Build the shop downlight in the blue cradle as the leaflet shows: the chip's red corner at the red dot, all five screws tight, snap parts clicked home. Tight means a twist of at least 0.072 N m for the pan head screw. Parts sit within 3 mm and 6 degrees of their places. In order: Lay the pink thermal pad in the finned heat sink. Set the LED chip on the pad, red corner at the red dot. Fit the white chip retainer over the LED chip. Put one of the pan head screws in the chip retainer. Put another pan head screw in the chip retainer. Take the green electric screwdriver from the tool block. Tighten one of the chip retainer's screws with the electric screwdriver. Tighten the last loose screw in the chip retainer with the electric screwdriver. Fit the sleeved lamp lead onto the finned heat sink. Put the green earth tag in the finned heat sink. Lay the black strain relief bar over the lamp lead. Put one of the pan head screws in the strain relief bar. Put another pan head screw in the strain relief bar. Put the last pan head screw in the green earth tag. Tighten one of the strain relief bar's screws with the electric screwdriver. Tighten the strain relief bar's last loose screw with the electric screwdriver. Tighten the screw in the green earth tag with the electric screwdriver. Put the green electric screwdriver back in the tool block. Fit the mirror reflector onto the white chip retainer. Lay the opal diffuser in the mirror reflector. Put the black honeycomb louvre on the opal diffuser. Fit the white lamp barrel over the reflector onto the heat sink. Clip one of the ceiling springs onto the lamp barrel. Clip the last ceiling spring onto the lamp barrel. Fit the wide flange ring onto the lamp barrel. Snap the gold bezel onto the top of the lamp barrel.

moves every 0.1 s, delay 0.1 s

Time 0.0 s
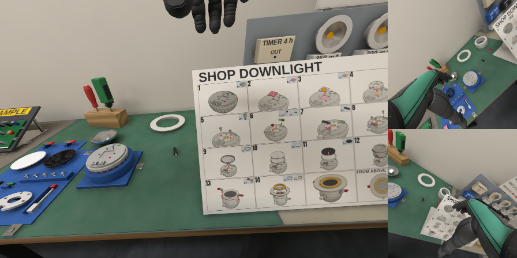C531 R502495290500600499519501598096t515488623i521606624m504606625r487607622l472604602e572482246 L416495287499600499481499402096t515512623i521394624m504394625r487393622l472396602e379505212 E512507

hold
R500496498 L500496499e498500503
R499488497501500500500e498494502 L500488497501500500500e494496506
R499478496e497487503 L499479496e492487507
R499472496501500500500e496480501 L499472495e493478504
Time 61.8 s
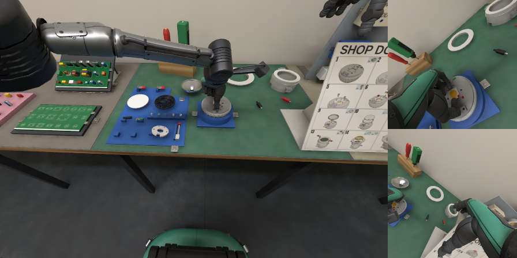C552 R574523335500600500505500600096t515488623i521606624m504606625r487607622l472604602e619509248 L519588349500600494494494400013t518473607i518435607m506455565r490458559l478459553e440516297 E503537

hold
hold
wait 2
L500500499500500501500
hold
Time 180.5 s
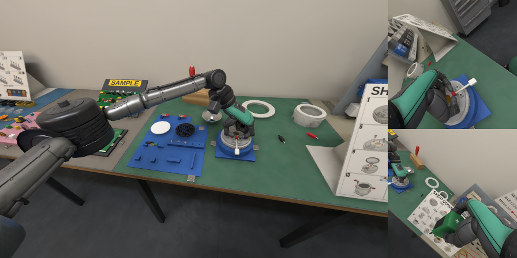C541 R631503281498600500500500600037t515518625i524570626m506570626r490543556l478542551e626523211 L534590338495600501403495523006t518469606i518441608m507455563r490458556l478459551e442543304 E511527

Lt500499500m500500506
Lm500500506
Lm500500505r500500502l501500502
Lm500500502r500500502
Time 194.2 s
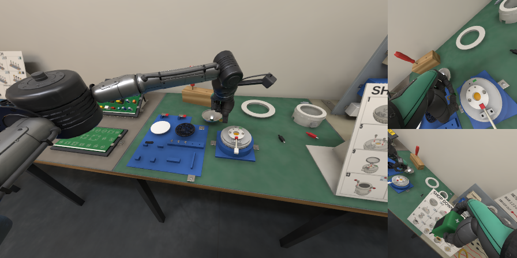C541 R631503281498600500500500600037t515518625i524570626m506570626r490543556l478542551e626523211 L528582352496599486482486403000t518465606i519447608m507456565r490458558l479460553e442531304 E511527

L536514502
L519517502
L506513501
hold
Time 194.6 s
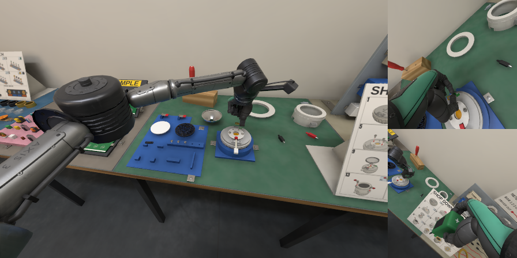C541 R631503281498600500500500600037t515518625i524570626m506570626r490543556l478542551e626523211 L541588353496599486481485403000t518465606i519447608m507456565r490458558l479460553e458534303 E511527

hold
hold
hold
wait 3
L499502501499498499500
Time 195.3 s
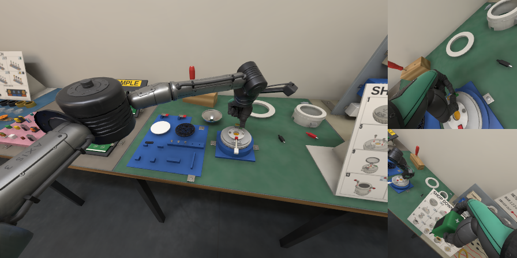C541 R631503281498600500500500600037t515518625i524570626m506570626r490543556l478542551e626523211 L541588353497599486481486403000t518465606i519447608m507456565r490458558l479460553e458534303 E511527

L498504501497496499500
L498507501497495499500
L499507500498497499500
L499506500499498499500
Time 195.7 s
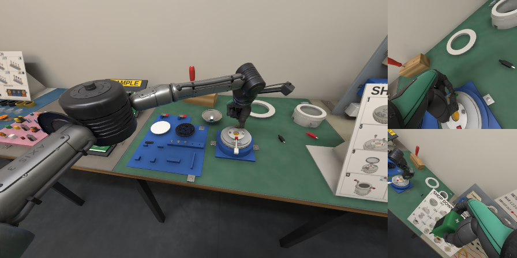C541 R631503281498600500500500600037t515518625i524570626m506570626r490543556l478542551e626523211 L541590353499599483486483403000t518465606i519447608m507456565r490458558l479460553e458535303 E511527

L499504500
hold
Rt500517496
hold
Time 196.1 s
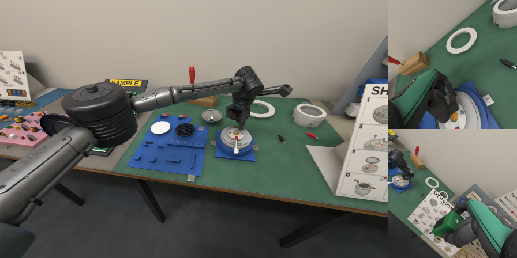C541 R631503281498600500500500600037t515518625i524570626m506570626r490543556l478542551e626523211 L541591353499598482486483402000t518465606i519447608m507456565r490458558l479460553e458536303 E511527

hold
hold
hold
L500500499500500501500
hold
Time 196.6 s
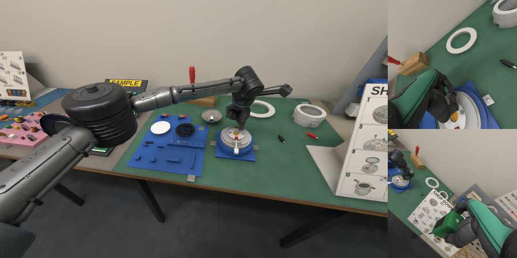C541 R631503281498600500500500600037t515518624i524570626m506570626r490543556l478542551e626523211 L541591353499598482486483402000t518465606i519447608m507456565r490458558l479460553e458536303 E511527

hold
hold
Lt500498499i500502499
Lt501500500i500501500
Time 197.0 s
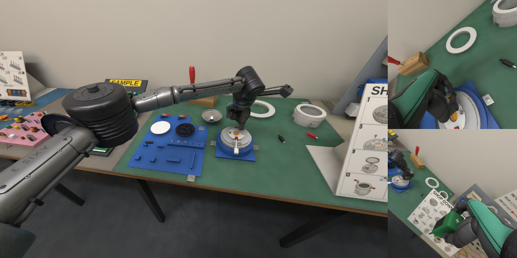C541 R631503281498600500500500600037t515518624i524570626m506570626r490543556l478542551e626523211 L541592353499598482487482402000t518465606i519447608m507456565r490458558l479460553e459536303 E511527

Lt500501500i500499500
Lt500502500i500498500
L500500500t500503500i500497500
Lt500504500i499492500m500500504r500500502l500500502
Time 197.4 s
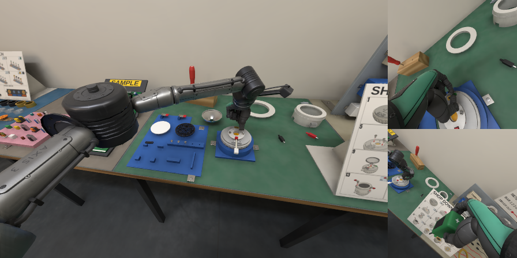C541 R631503281498600500500500600037t515518624i524570626m506570626r490543556l478542551e626523211 L541592353499598482487482402000t518466606i519446608m507456565r490458558l479460553e459536303 E511527

Lt500502500m500500506
Lt499500500m500500506r500503504l501502503
Lm499500505r500502504l501502503
Lt500499500
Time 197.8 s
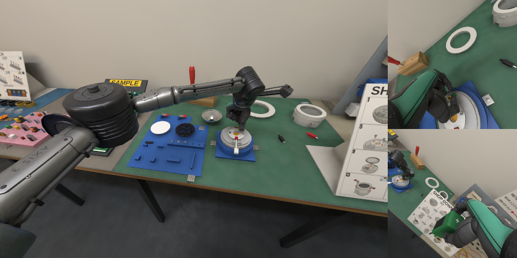C541 R631503281498600500500500600037t515518624i524570626m506570626r490543556l478542551e626523211 L541592353499598482487482402005t517468606i518438608m507456572r490461562l479461556e459536303 E511527

Lr500500502l500500502
Lm500500501r500500502
Ll500500501
Lr500499501l500500501
Lr500499501
L499497500500501500500t500503500i499497500l500499501
L497486500t499509500i498492500
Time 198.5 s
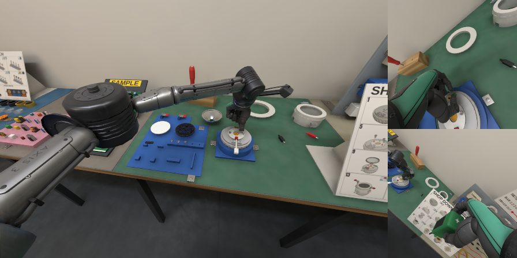C541 R631503281498600500500500600037t515518624i524570626m506570626r490543556l478542551e626523211 L541592353498598482487482402005t518468606i518438608m506457574r490460566l479461559e459536303 E511527

L493475499500503500500t499512500i498487499
L481473498501509500500t499511501
L468478498502515499500t499506500e457490504
L459486499502519499500e447494502
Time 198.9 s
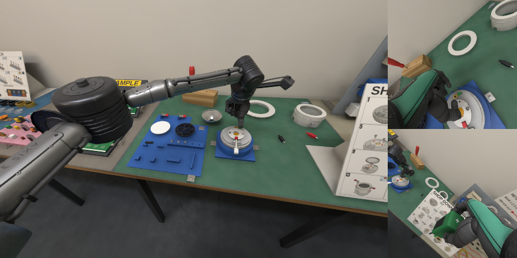C541 R631503281498600500500500600037t515518624i524570626m506570626r490543556l478542551e626523211 L537584353497599483481483403022t517479607i516426607m506456574r490460566l479461559e454533304 E511527

L457491498501520499500e447499498
L457494498501520499500e449503495
L458495498502520499500e450504491
L457497498502520499500e454506489
